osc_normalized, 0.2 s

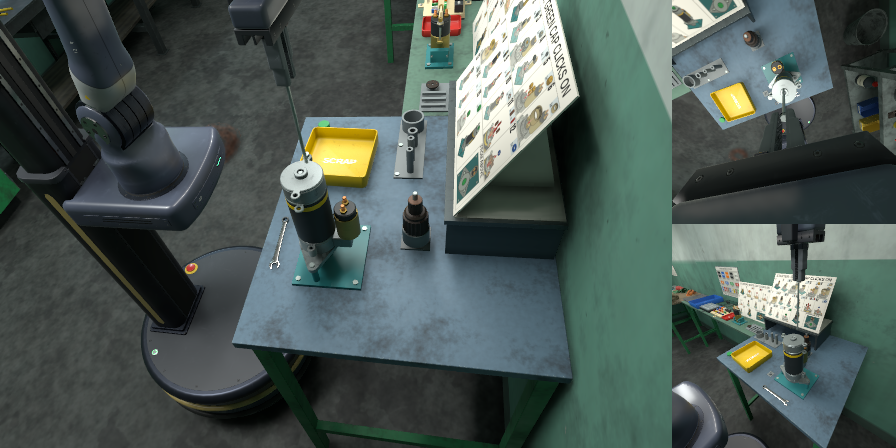R 483 -121 442, 0 0 -100, -9 -100 0, 9. Base. Camera 705 -664 793, -22 61 -76, 97 17 -14

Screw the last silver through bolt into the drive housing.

[-0.090, -0.177, -0.056, -0.005, 0.006, 0.102, 0.91, 0.000, 0.000, 0.000]
